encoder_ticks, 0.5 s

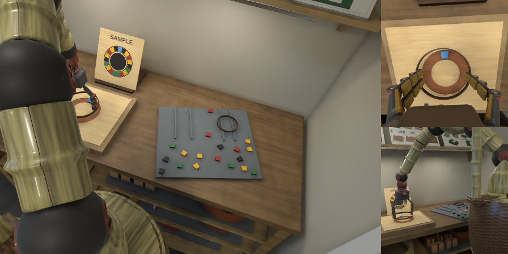R joints -50 45 27 71 -1 35 38, 475 517 949, 3 1 -100, 21 -98 -1, 114. Torso joints 415. Base. Camera -10 -185 1768, 60 24 -76, 49 -86 11
1484,2560,2350,2860,2034,2446,2486,114,415,0,0,2048

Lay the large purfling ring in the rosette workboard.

1486,2558,2357,2866,2036,2432,2485,115,415,0,0,2048
